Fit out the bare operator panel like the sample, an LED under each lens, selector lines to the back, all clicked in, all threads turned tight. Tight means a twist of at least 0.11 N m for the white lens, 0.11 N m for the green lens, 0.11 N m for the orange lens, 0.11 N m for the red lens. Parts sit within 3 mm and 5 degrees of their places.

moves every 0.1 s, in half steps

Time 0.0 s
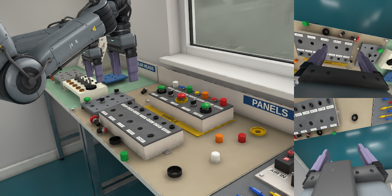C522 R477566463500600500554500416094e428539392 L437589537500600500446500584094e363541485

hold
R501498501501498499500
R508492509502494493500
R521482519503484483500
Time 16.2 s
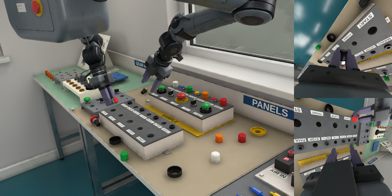C522 R491598525457581539440441555043e565519440 L453616532527593475547509588020e386523602

R483522517 L584480495484518471500
L585484496485516470500
R501502499 L585488496487516469500
L581492495488516467500
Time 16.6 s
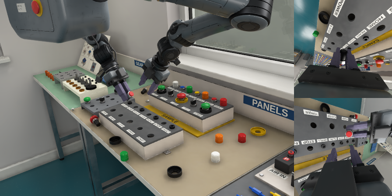C522 R489600527455579541442439554043e564522442 L471612532542582461561507579020e388523602

L574496496489514471500
L561500497492512477500
L534502498495506486500
hold
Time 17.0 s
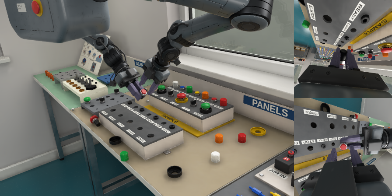C522 R489600527455579541442439554043e564522442 L484611531552571452568500573020e391527600

hold
L500500500
hold
hold
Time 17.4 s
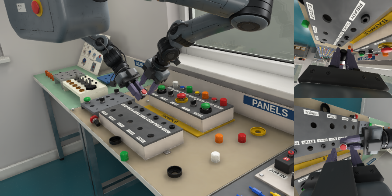C522 R489600527455579541442439554043e564522442 L484611531552570452568500573020e391527600

R496508504
R491514508
R487518510
R490518510
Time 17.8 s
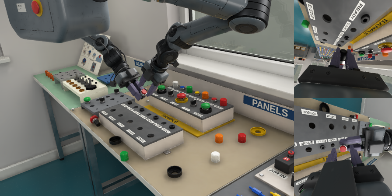C522 R487603528455579541442439554043e563524444 L484611531552571452568500574020e391527600

R493514507
R494512506500502500460
R496510504500502500460
R496508504500500500460
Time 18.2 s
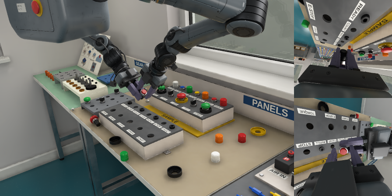C522 R486606530455579541442439554043e562527446 L484611531552571452568500573020e391527600

R497504503
R499502501500500500471
hold
R500500500
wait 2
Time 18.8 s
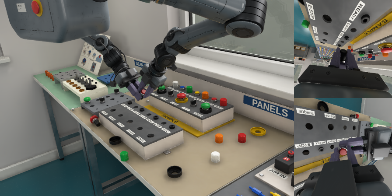C522 R485606530455579541442439554027e562527446 L484612531552571452568500573020e391527600

hold
hold
L500500500500500500514
hold
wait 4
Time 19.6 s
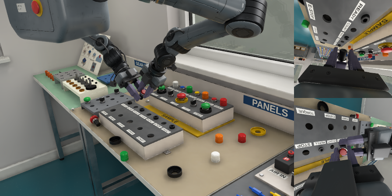C522 R485606530455579541442439554027e562527446 L484612531552571452568500573034e391527600

L494492506
L483476517
R509502492494500494500 L470466532503500503480e466462513
R523508478486502486500 L461466546505498509500e461452515
